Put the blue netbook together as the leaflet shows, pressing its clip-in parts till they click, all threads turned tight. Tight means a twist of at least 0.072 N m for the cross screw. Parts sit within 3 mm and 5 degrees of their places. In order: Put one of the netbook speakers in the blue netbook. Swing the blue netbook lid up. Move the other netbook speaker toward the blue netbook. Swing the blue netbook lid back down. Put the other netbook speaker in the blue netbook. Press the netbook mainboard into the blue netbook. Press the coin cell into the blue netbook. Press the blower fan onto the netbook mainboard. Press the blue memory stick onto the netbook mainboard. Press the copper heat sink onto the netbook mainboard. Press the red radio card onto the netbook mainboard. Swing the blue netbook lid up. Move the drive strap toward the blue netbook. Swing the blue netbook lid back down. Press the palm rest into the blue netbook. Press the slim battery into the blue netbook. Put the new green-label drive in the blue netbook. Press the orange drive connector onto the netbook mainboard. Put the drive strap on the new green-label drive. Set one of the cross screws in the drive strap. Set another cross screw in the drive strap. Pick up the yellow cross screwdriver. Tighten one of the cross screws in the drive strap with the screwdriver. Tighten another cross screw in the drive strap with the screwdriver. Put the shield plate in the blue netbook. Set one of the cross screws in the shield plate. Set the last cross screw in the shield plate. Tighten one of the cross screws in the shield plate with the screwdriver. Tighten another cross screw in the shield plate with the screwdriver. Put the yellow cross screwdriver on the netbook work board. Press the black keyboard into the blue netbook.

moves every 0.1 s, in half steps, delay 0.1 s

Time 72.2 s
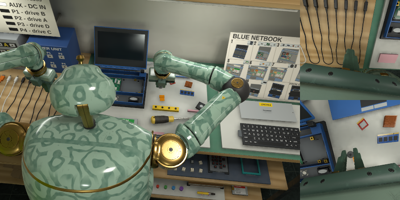C553 R515736445502597526600499496019e578674393 L399722424501600505597500476000e334673388

R377498475
R375500476
R376500478499502503500
R380502477
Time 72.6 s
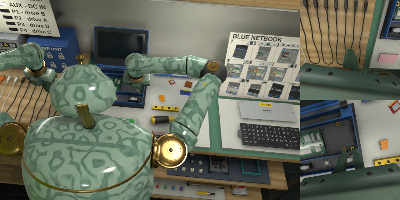C553 R489736441502597526600499494019e559668406 L399722424501600505597500476000e334673388

R388504478
R415518482501500502500
R446532489
R478534496
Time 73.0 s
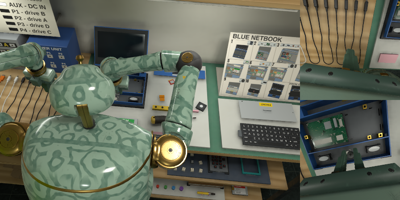C553 R469739437502597526600500493019e538666414 L399722424502600505597500476000e334673388

R494524500
R500512500500500500500
hold
hold
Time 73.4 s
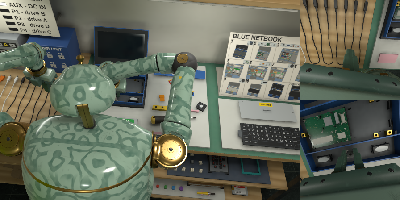C553 R467743436502597526600500493019e535669416 L399722424502600505597500476000e334673388

hold
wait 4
R501500497
R501502496
R501504496
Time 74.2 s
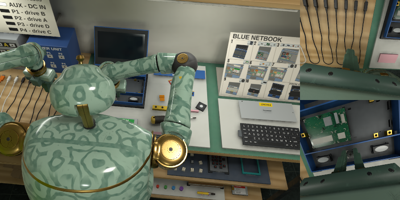C553 R467744436502597526600500493019e535669416 L399722424502600505597500476000e334673388

R501506497
R500508500
R500508500
R499508498
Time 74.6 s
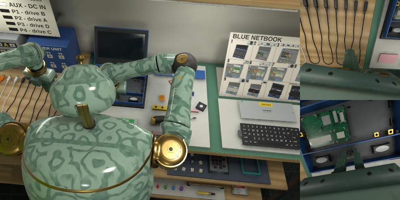C553 R467745436502597526600500493019e535670416 L399722424502600505597500476000e334673388

R499510498
R502510499
R502512499
R502516499
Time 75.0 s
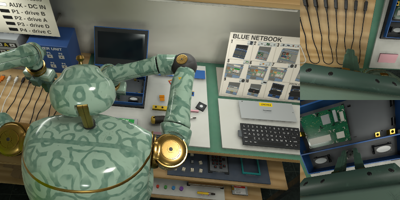C553 R467747436502597526600500493019e535671416 L399721424502600505597500476000e334673388

R500500500500500500500
hold
hold
hold
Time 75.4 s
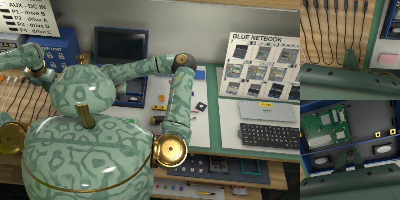C553 R467746436502597526600500493019e535671416 L399722424502600505597500476000e334673388

hold
hold
R502500499500500500507
hold
hold
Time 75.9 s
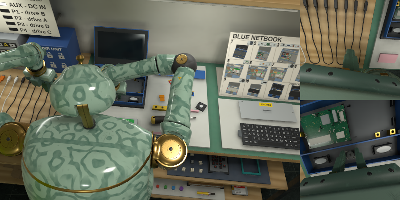C553 R467747436502597526600500493026e535671416 L399722424502600505597500476000e334673388

R499492498
R499484498
R499484498494500500500
R499492496488500502500
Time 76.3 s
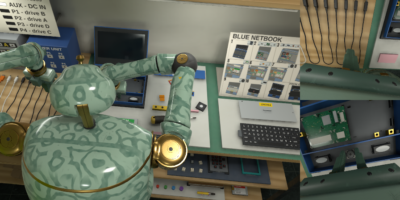C553 R467744436502597524600500493026e535670416 L399721424502600505597500476000e334673388

R500498494478500503500
R501500489469502501500
R501500489469500501500
R498500492476500503500
